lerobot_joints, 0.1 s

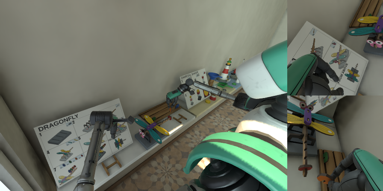R joints 41 53 -35 91 84 -66 -38, 523 -247 936, 2 3 -100, 55 84 3, 0, tips 15 38 124, 16 54 125, 6 45 63, -10 42 56, -22 42 51. L joints 41 63 -36 112 71 -65 0, 486 230 992, 0 0 -100, -81 59 0, 6, tips 15 -32 124, 15 -62 126, 6 -44 74, -10 -40 66, -21 -39 60. Torso joints 312. Base. Camera 54 424 1498, 65 -56 -51, -63 -77 4
{"right_j1.pos": 40.8, "right_j2.pos": 53.0, "right_j3.pos": -35.4, "right_j4.pos": 91.1, "right_j5.pos": 84.4, "right_j6.pos": -66.3, "right_j7.pos": -38.4, "right_grip.pos": 0, "right_thumb_x.pos": 14.9, "right_thumb_y.pos": 38.3, "right_thumb_z.pos": 123.9, "right_index_x.pos": 16.5, "right_index_y.pos": 54.2, "right_index_z.pos": 125.4, "right_middle_x.pos": 6.5, "right_middle_y.pos": 44.9, "right_middle_z.pos": 63.1, "right_ring_x.pos": -10.3, "right_ring_y.pos": 42.5, "right_ring_z.pos": 56.0, "right_little_x.pos": -22.0, "right_little_y.pos": 42.1, "right_little_z.pos": 50.6, "left_j1.pos": 40.5, "left_j2.pos": 63.1, "left_j3.pos": -36.1, "left_j4.pos": 112.3, "left_j5.pos": 71.4, "left_j6.pos": -64.8, "left_j7.pos": 0.3, "left_grip.pos": 6, "left_thumb_x.pos": 15.1, "left_thumb_y.pos": -32.0, "left_thumb_z.pos": 124.1, "left_index_x.pos": 15.4, "left_index_y.pos": -61.5, "left_index_z.pos": 125.6, "left_middle_x.pos": 6.3, "left_middle_y.pos": -43.7, "left_middle_z.pos": 74.1, "left_ring_x.pos": -9.8, "left_ring_y.pos": -40.2, "left_ring_z.pos": 65.8, "left_little_x.pos": -21.5, "left_little_y.pos": -39.4, "left_little_z.pos": 59.5, "t1.pos": 312.2, "forward.pos": 0.0, "left.pos": 0.0, "turn_left.pos": 0.0}

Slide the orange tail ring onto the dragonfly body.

{"right_j1.pos": 42.6, "right_j2.pos": 50.3, "right_j3.pos": -36.5, "right_j4.pos": 90.6, "right_j5.pos": 87.5, "right_j6.pos": -71.0, "right_j7.pos": -45.3, "right_grip.pos": 0, "right_thumb_x.pos": 15.9, "right_thumb_y.pos": 48.8, "right_thumb_z.pos": 120.7, "right_index_x.pos": 18.1, "right_index_y.pos": 43.7, "right_index_z.pos": 121.2, "right_middle_x.pos": 6.5, "right_middle_y.pos": 45.0, "right_middle_z.pos": 63.1, "right_ring_x.pos": -10.6, "right_ring_y.pos": 42.7, "right_ring_z.pos": 55.9, "right_little_x.pos": -21.6, "right_little_y.pos": 42.1, "right_little_z.pos": 50.5, "left_j1.pos": 40.5, "left_j2.pos": 63.2, "left_j3.pos": -36.1, "left_j4.pos": 112.3, "left_j5.pos": 71.4, "left_j6.pos": -64.7, "left_j7.pos": 0.3, "left_grip.pos": 6, "left_thumb_x.pos": 15.3, "left_thumb_y.pos": -32.0, "left_thumb_z.pos": 124.1, "left_index_x.pos": 15.2, "left_index_y.pos": -61.9, "left_index_z.pos": 125.3, "left_middle_x.pos": 6.2, "left_middle_y.pos": -43.4, "left_middle_z.pos": 74.3, "left_ring_x.pos": -9.9, "left_ring_y.pos": -40.2, "left_ring_z.pos": 65.9, "left_little_x.pos": -21.1, "left_little_y.pos": -39.0, "left_little_z.pos": 60.0, "t1.pos": 312.2, "forward.pos": 0.0, "left.pos": 0.0, "turn_left.pos": 0.0}
